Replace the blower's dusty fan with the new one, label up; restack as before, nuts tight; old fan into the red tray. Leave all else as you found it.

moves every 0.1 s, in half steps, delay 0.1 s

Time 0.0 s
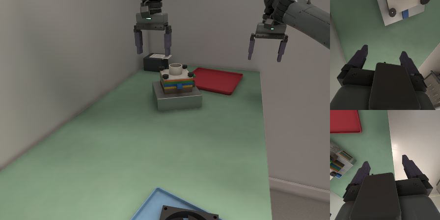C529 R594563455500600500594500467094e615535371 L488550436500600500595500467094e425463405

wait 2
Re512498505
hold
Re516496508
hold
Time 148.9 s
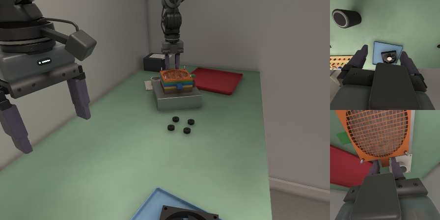C529 R505585493500600499402499482035e566476509 L456550320500600500552500585094e472463253

hold
hold
hold
hold
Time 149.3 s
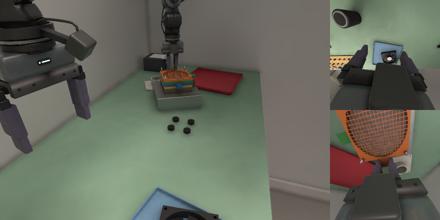C529 R505585493500600500402500482021e565476509 L456550321500600500552500585094e472463253

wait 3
R500486500
R500472500
R500458502
R495452497
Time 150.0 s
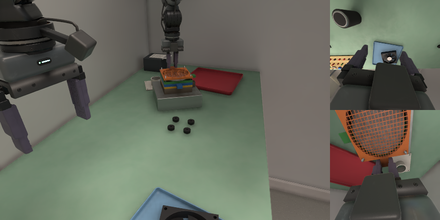C529 R505581493500600500402500482021e567473510 L456550321500600500552500585094e472463253

R469462481
R441480461500498500500
R422490449
R417496448500498498500e410502468
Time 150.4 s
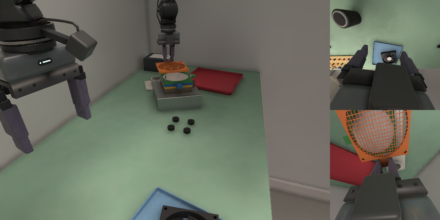C529 R496574487499600500402499482021e557473508 L456550320500600500552500585094e472463253

R415500446500498500500
R417506446500498500500
R421522447500498500500
R424536450
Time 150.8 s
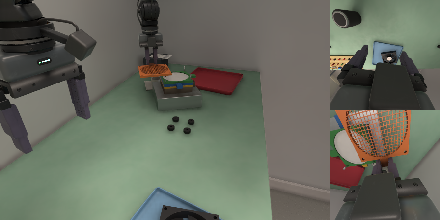C529 R478575475500600500402500480021e537475497 L456550321500600500552500585094e472463253

R436556458500498500500
R449574467500496500500
R463586476
R473592484500498502500
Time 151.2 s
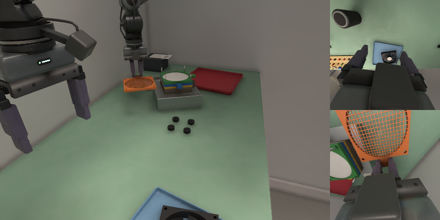C529 R464588466501600500402501478021e525485483 L456550320500600500552500585094e472463253

R486592491500498502500
R493584496500498502500
R496566499500498502500
R498546500
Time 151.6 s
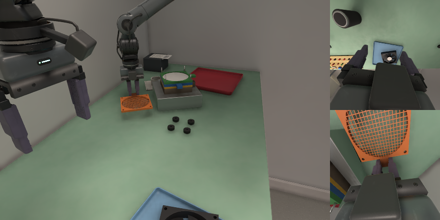C529 R461609463500600500403500477021e521496471 L456550320500600500552500585094e472463253

R500528502
R502518501
R500508500
hold
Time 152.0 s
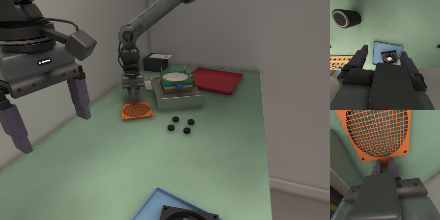C529 R461614464500600500403499477021e520499467 L456550321500600500552500585094e472463253

hold
R500500500500500500514
hold
R500500500
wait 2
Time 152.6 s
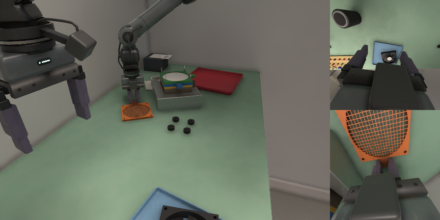C529 R461614464499600500403499476031e520499467 L456550321500600500552500585094e472463253

hold
hold
hold
R500488500
R502470501500504500500
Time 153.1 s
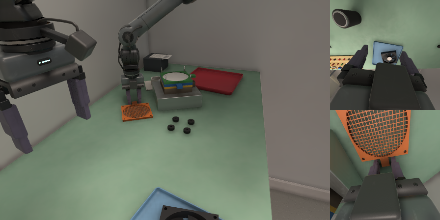C529 R461613463500600500403499476035e521498468 L456550320500600500552500585094e472463253

R509448504500522500500e515466552
R520428506500540498500
R534416506500550498500
R547414509500554500500
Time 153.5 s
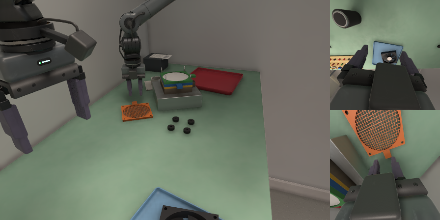C529 R466598465500600500400500503035e527490482 L456550320500600500552500585094e472463253

R562422512498556500500
R571432514498558499500
R582446515500558498500
R590458515500558500500e577476554
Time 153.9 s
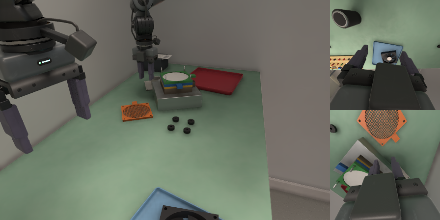C529 R484581468499600500413499550035e543486497 L456550320500600500552500585094e473463253

R599474517500558498500e578470549
R599486519498556499500e584482540
R601496517498556499500
R603500516500558498500
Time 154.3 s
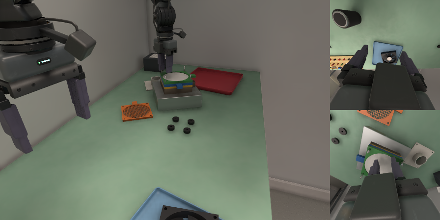C529 R503578472499600500438500579035e562482507 L456550321500600500552500585094e472463253

R597502518500556498500
R591502517500552500500
R573500513500540500500
R551500508500528498500
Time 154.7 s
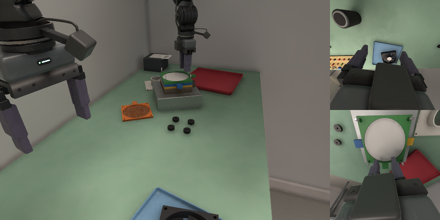C529 R524578476500600500475500597035e581480510 L456550321500600500552500585094e472463253

R532502505498520499500
R519502504500512500500
hold
R502500500
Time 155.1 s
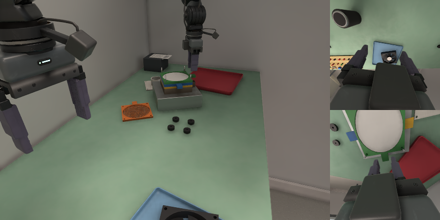C529 R528578477500600500482500598035e586480511 L456550321500600500552500585094e472463253

hold
hold
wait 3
R500512502
R500526502
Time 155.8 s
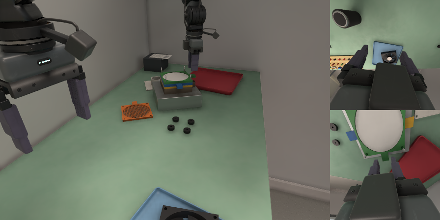C529 R528579477500600500482500598035e586480510 L456550321500600500552500585094e472463253

R500532500
R500532500
R500526500
R500516500
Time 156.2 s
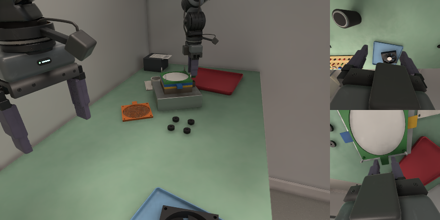C529 R528586477500600500482500598035e585483510 L456550321500600500552500585094e472463253

hold
R500502500
hold
hold
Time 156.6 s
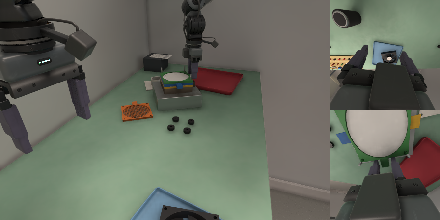C529 R528587477500600500482500598035e585484509 L456550321500600500552500585094e472463253

R500500500500500500465
hold
hold
hold
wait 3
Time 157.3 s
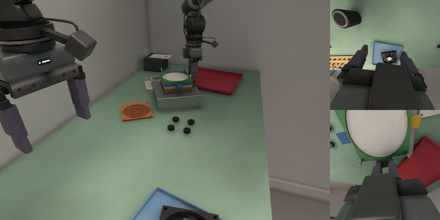C529 R528587477500600500482500598021e585484509 L456550321500600500552500585094e472463253

hold
R500482500
R500462500
R500446500e506470509
R494442499498496500500
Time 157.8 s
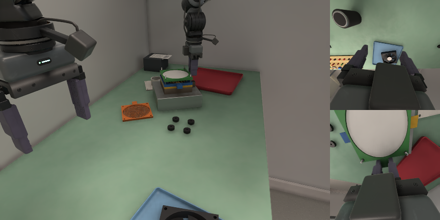C529 R528580477499600500482500598021e586480510 L456550321500600500552500585094e472463253

R459456493500480500500
R424476485500462498500
R400490479500450500500e393500491
R394496478500448500500e386488486
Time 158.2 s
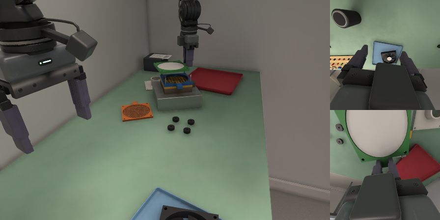C529 R516573475500600499463501593021e572478510 L456550320500600500552500585094e472463253

R392500481500448500500e390492477
R392502479500446502500
R394508478500446502500
R396518480500448502500
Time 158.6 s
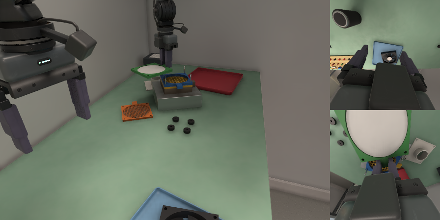C529 R492574470500600499428500570021e548478503 L456550321500600500552500585094e472463253

R401536481500448502500
R411556482500446502500
R429576486500446500500
R446588488500448502500
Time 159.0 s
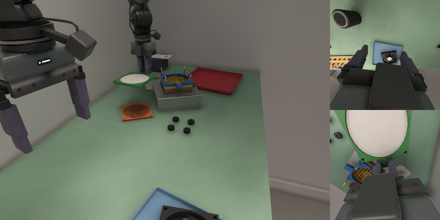C529 R471583465500600499406500535021e530483489 L456550320500600500552500585094e472463253

R465596492500450502500
R479598497500452502500
R489582498500460502500
R498560500500472502500
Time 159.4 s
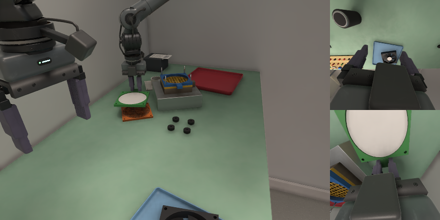C529 R464604463500600499400500498021e522492476 L456550320500600500552500585094e472463253

R502540501502486501500
R502524500500496500500
R502510500
hold
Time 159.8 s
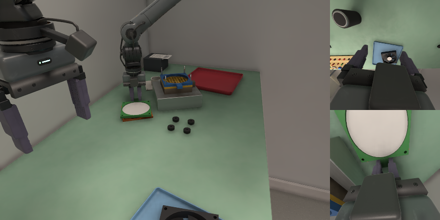C529 R464612463500600499401500488021e521496472 L456550320500600500552500585094e472463253

R500500502
hold
R500500500500500500514
hold
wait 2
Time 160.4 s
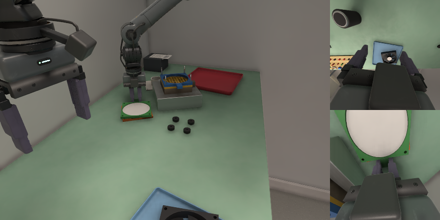C529 R464612464500600499401500488021e521496472 L456550321500600500552500585094e472463253

hold
hold
hold
hold
R500486500
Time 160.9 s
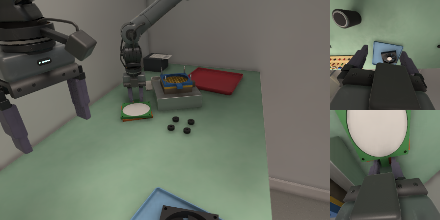C529 R464612464500600499401500488035e521496472 L456550321500600500552500585094e472463253

R502470500500494500500
R508452500500464500500
R517440496500430500500
R528434495500412500500
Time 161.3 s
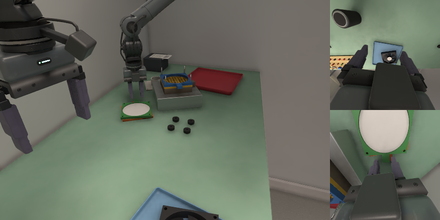C529 R466602463499600500408499461035e523487480 L456550320500600500552500585094e472463253

R537434493500404500500e513422546
R545436491500402500500e512420540
R549438490500402500500e515428536
R551440488500402500500e527446537
